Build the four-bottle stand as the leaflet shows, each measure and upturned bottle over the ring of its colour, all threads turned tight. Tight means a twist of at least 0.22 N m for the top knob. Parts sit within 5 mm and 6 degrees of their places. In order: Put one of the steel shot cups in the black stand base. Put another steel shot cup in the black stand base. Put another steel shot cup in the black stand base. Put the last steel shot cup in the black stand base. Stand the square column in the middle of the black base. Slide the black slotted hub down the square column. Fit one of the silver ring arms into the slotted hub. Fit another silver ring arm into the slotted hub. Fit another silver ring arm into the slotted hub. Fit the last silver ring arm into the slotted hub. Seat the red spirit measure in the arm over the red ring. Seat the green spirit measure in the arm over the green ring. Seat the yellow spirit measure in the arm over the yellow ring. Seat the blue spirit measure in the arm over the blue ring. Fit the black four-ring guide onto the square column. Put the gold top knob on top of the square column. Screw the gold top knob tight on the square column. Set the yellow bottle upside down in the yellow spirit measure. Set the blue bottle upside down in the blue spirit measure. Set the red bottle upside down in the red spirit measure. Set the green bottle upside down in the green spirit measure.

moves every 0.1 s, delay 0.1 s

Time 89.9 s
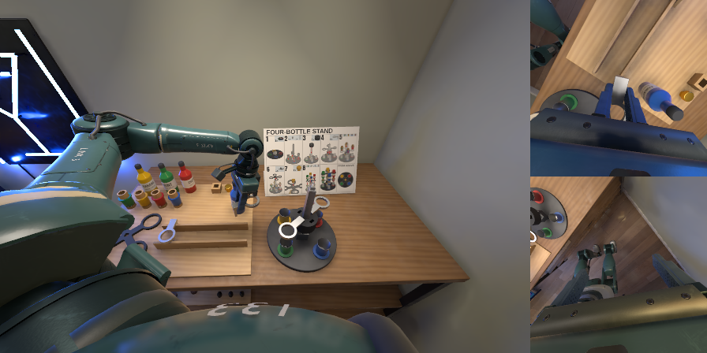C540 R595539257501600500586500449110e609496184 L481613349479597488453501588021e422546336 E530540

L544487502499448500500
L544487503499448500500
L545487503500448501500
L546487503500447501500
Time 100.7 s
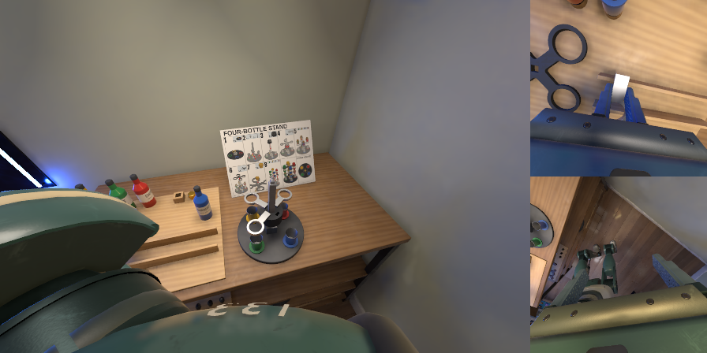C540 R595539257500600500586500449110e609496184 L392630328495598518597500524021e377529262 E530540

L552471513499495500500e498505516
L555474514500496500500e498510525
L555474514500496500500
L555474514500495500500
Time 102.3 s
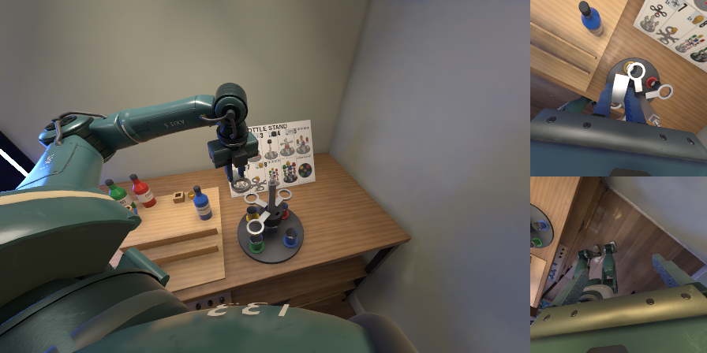C540 R595539257501600500586500449110e609496184 L482583351490598516586501551021e415545332 E530540

L557473503500495500500e552457516
L556473496501495500500e553456509
L555474489501495500500e552460503
L553475481500495499500e552464498
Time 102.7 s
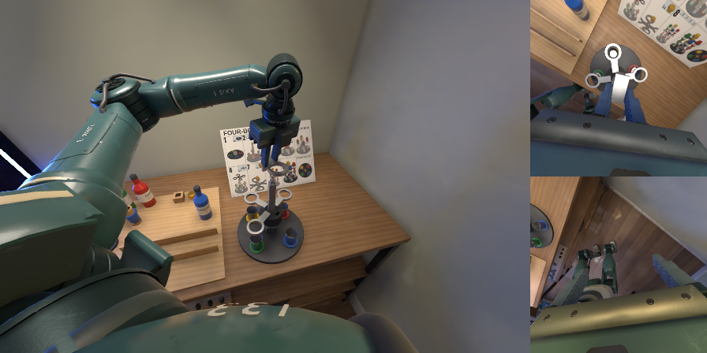C540 R595539257500600500586500449110e609496184 L506572352489598515582501557021e438530340 E530540

L552476476500495499500e552469494
L550477472500495500500e551472489
L547480472500495500500e548473485
L535490479e535483488
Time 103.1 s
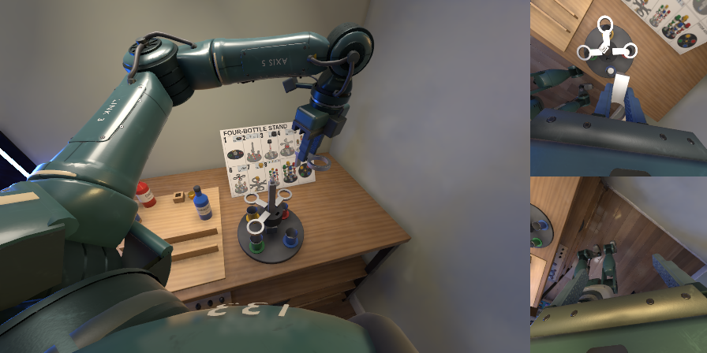C540 R595539257501600500586500449110e609496184 L528562343488598514578501562021e460516338 E530540

L521502487500498499500
L509506494
L503503499
hold
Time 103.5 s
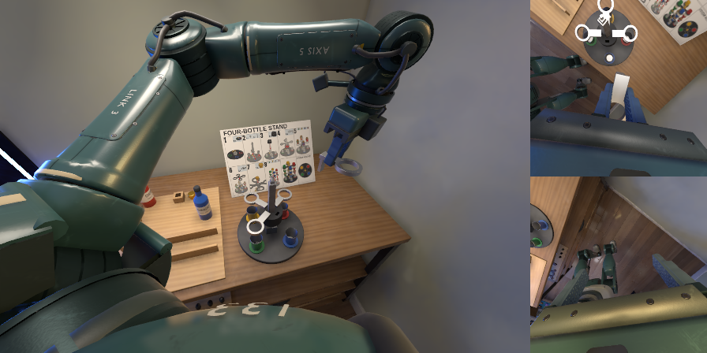C540 R595539257500600500586500449110e609496184 L539560336488598514576500565021e471512334 E530540

hold
B500500501
B500500511
B500500528
B500500546
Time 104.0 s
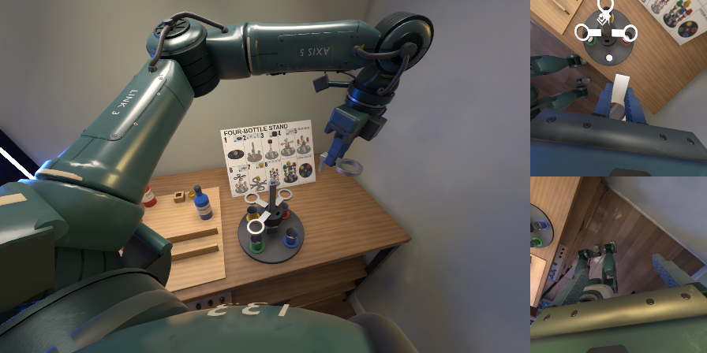C540 R595539257500600500586500449110e609496184 L539560336488598514576500565021e471512334 E530540

B500500555
B500500557
B500500548
B500500531
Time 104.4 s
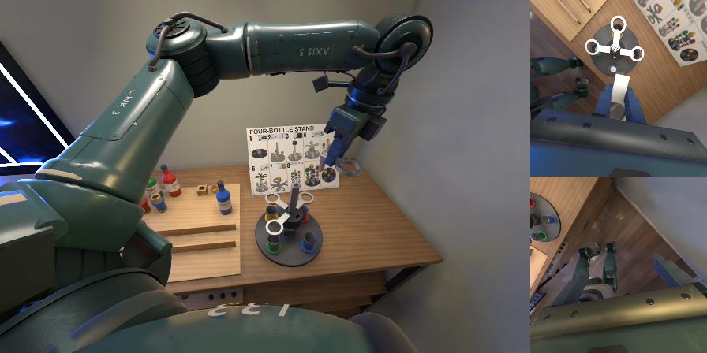C540 R595539257500600500586500449110e609496184 L539560336488598514576500565021e471512334 E530540

B500500513
L500500499500500501500
hold
L500500500
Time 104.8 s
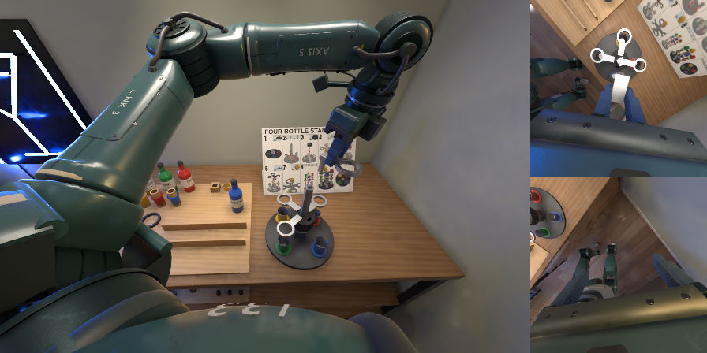C540 R595539257500600500586500449110e609496184 L539560336488598514576500565021e471512334 E530540

hold
hold
hold
L500503500
L500510500
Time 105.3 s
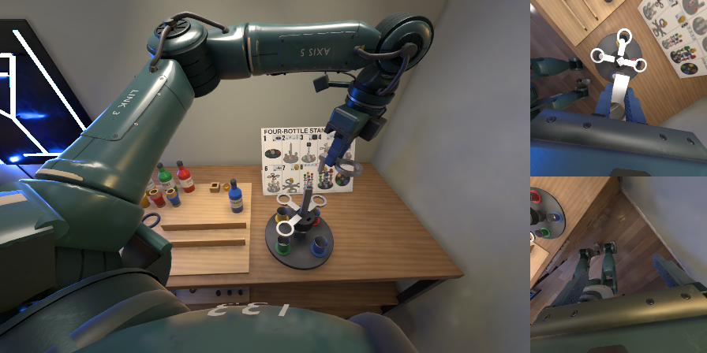C540 R595539257500600500586500449110e609496184 L539560336487598514576501565021e471512334 E530540

L500528500
L500546499
L500556500
L500557500
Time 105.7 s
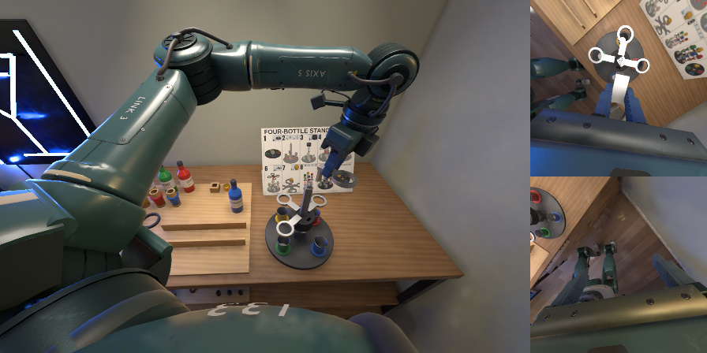C540 R595539257500600500586500449110e609496184 L539571336487598514576501565021e471517336 E530540

L500557500
L500555499
L500547499
L500537499e505514501
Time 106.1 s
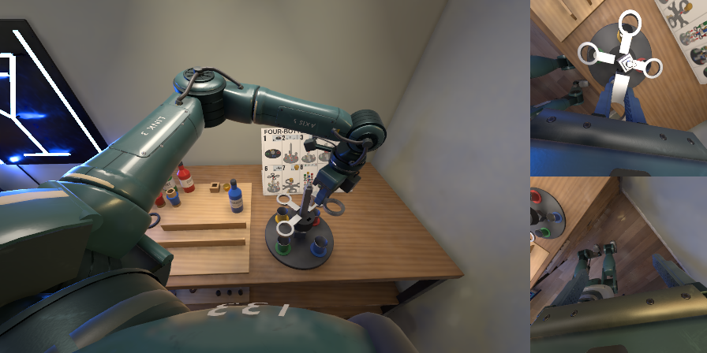C540 R595539257500600500586500449110e609496184 L539595336487598514576501565021e473529339 E530540

L500525500e504508500
L500516500e503507500
L500507500
L500502500
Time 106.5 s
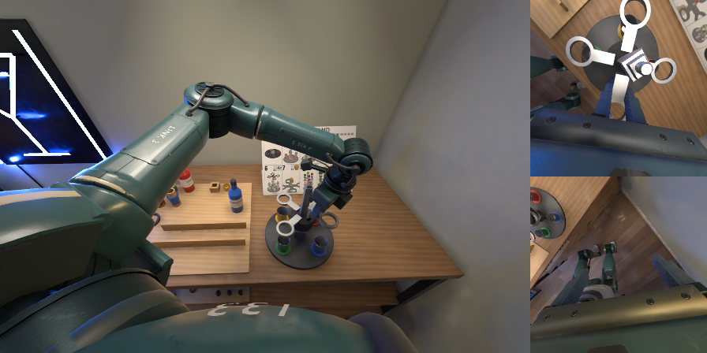C540 R595539257500600500586500449110e609496184 L539607336487598514576500565021e474534339 E530540

hold
hold
L501501501
L502502501
L502504501
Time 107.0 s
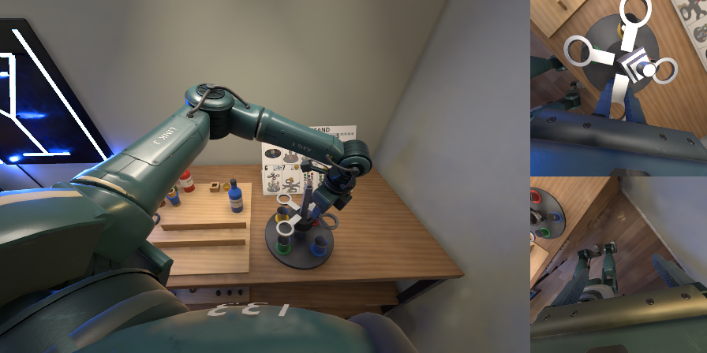C540 R595538257500600500586500449110e609496184 L539608336487598514576500565021e474534339 E530540

L501505500
L500507500
L500508500
L500505500
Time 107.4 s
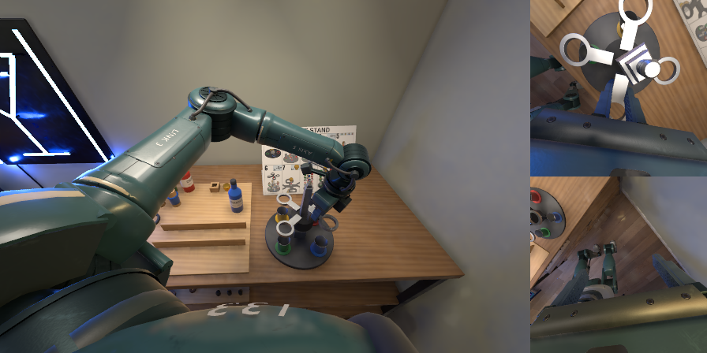C540 R595538257500600500586500449110e609496184 L539610336487598514576500565021e475535339 E530540

L500502500
hold
hold
L500509500
L500519500
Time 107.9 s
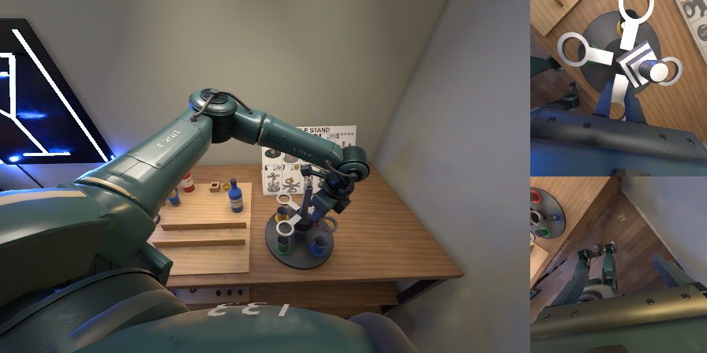C540 R595538257500600500586500449110e609496184 L540612336487598514576500565021e475536339 E530540

L500521500
L500516500500500500515
L500509500
hold
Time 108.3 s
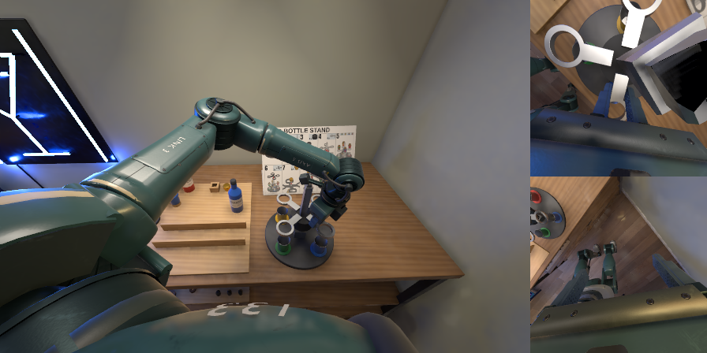C540 R595538257500600500586500449110e609496184 L539619336487598514576500565028e476540339 E530540

L500500500
L500498499
L500487499
L499473498
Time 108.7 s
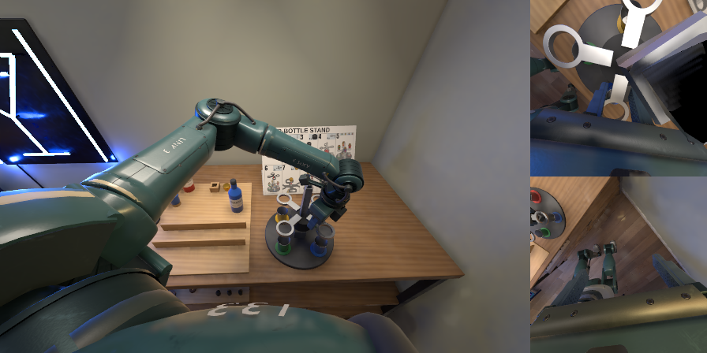C540 R595538257500600500586500449110e609496184 L539619336487598514576500565036e476541339 E530540

L489461493500499499500
L475458487499499499518
L458472483499499499500
L446490482499498499500
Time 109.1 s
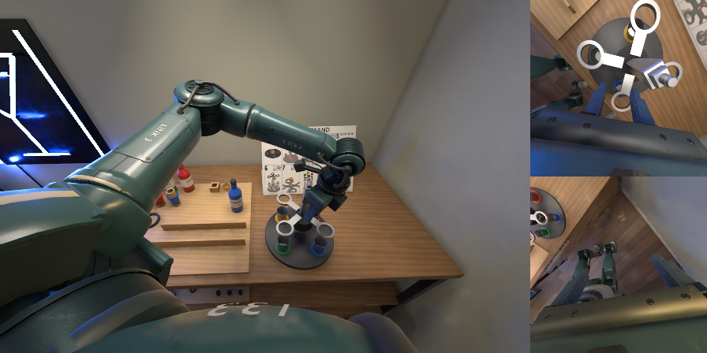C540 R595538257500600500586500449110e609496184 L533603333489598514575499566044e470533340 E530540

L439502484498498500500
L438505488498499500500e440500499
L437506495498499499500e435502493
L438507503498498498500e430506486
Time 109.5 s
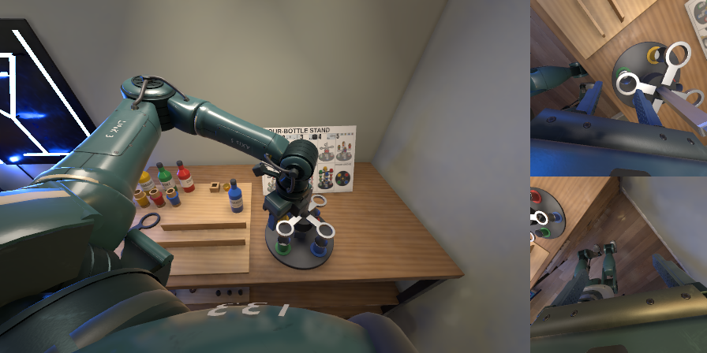C540 R595539257500600500586500449110e609496184 L508604327490599512574499567054e447531342 E530540

L439507512497498499500
L442507519498498499500
L444506525499498499500
L445506527499499499500
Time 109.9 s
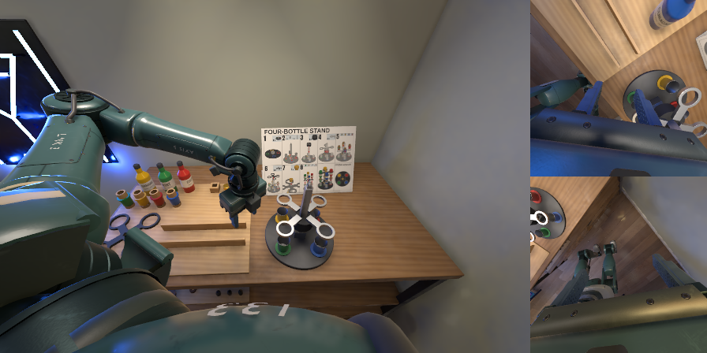C540 R595539257500600500586500449110e609496184 L483607333492599509572499569054e417535333 E530540

L445506529499499499500
L444506530499498499500
L444506529499498499500
L445505529499499499500
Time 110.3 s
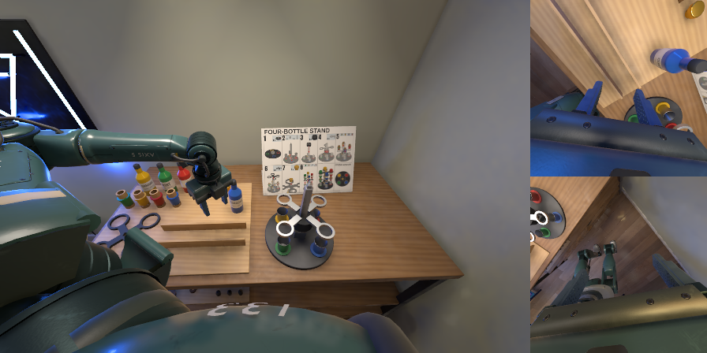C540 R595539257500600500586500449110e609496184 L459609345494600507570500571054e395542317 E530540

L445506529499499499500
L444506529500499499500e485509473
L444506529500499499500e488508477
L444505530500498499500e493507485
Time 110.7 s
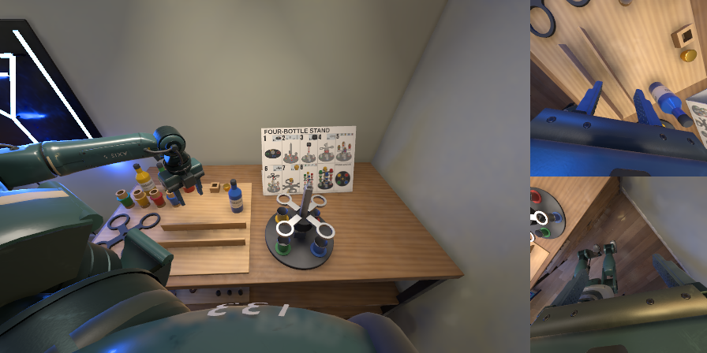C540 R595539257500600500586500449110e609496184 L435612357496600505569500572054e385545303 E530540

L444506530499498499500e496503492
L443506529499499499500e499502497
L443506529499499499500
L444505530500499499500
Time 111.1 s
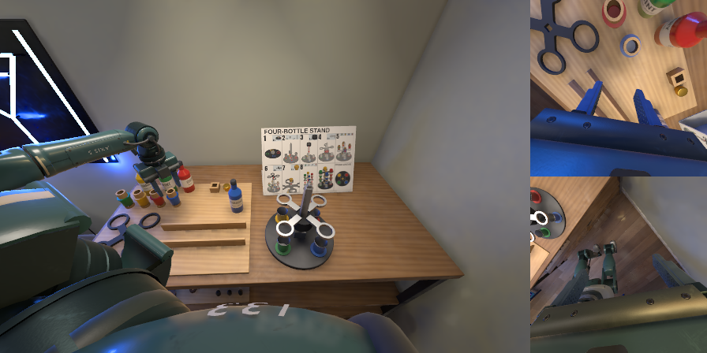C540 R595539257500600500586500449110e609496184 L412614368498600502568500574054e383547299 E530540

L445506530500498499500
L449507527
L463511520499499500500
L478515512
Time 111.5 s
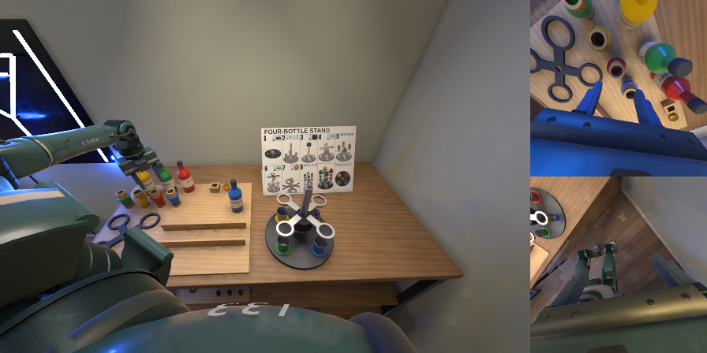C540 R595539257500600500586500449110e609496184 L389617379500600501566499575054e386545305 E530540

L492511506
L498504502
hold
hold
hold
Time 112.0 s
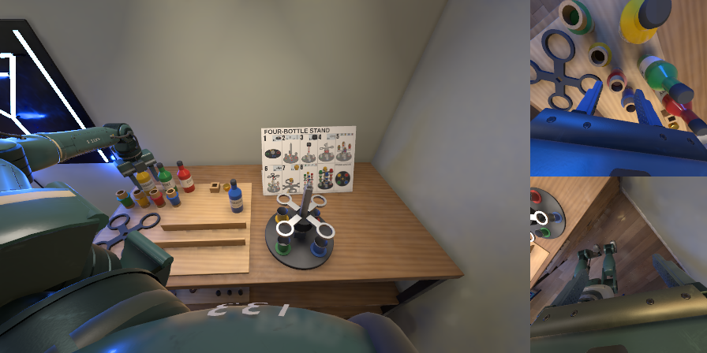C540 R595539257500600500586500449110e609496184 L386620382500600500566500575054e389545310 E530540

hold
L502508497
L504517495
L503524495
L502526497
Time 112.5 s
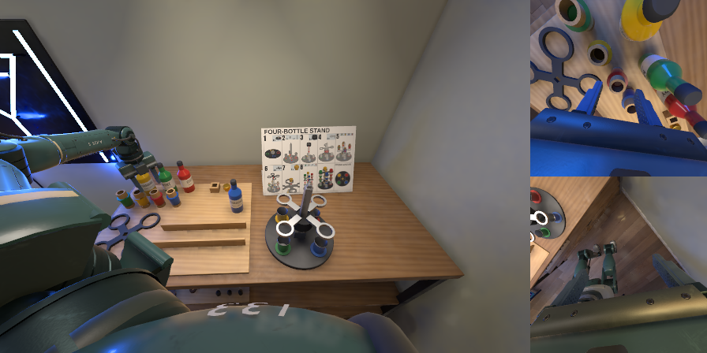C540 R595539257500600500586500449110e609496184 L387624381500600500566500575054e389545309 E530540

L501524498
L500519499500500501472
L500511500
L500504500501500500500
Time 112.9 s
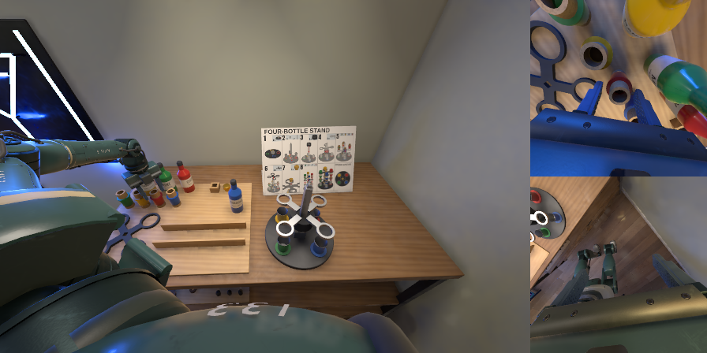C540 R595539257500600500586500449110e609496184 L387633380500600500566500575048e392546312 E530540

L500501500
hold
hold
L500499500500500500494
L500487500
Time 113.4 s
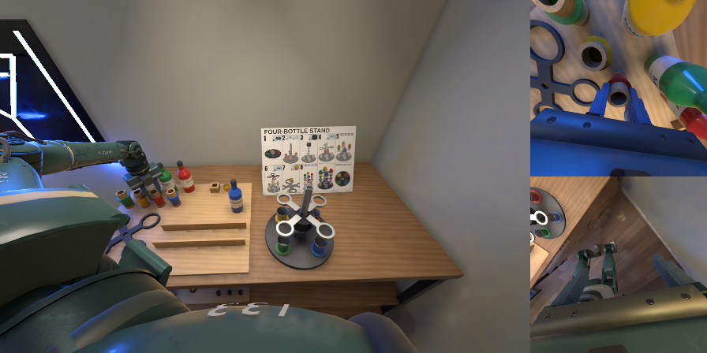C540 R595539257500600500586500449110e609496184 L387634380500600501566500575031e392546312 E530540

L501472500
L504459500
L508452499
L517451498499499500500
